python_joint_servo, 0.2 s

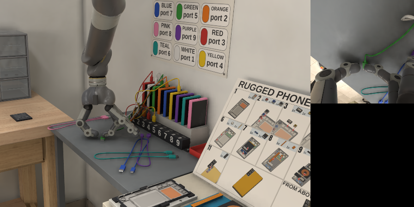R joints 41 79 52 99 114 -69 -52, 570 -39 11, -7 -12 -99, 56 -83 6, 8, tips 0 -17 158, 30 123 159, 0 15 160, -30 125 157. Torso joints 916. Base. Camera -263 -810 473, 80 53 -29, 56 -83 4
arm.servo_j([0.710, 1.381, 0.900, 1.736, 1.991, -1.196, -0.901])
arm.gripper.move(0.008)
arm.move_thumb(0.000, -0.017, 0.158)
arm.move_index(0.030, 0.123, 0.159)
arm.move_middle(0.000, 0.015, 0.160)
arm.move_ring(-0.030, 0.125, 0.157)
torso.move(0.916)
base.move(0.000, 0.000, 0.000)

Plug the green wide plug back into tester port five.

arm.servo_j([0.713, 1.383, 0.899, 1.733, 1.991, -1.195, -0.907])
arm.gripper.move(0.009)
arm.move_index(0.030, 0.125, 0.157)
arm.move_middle(0.000, 0.015, 0.161)
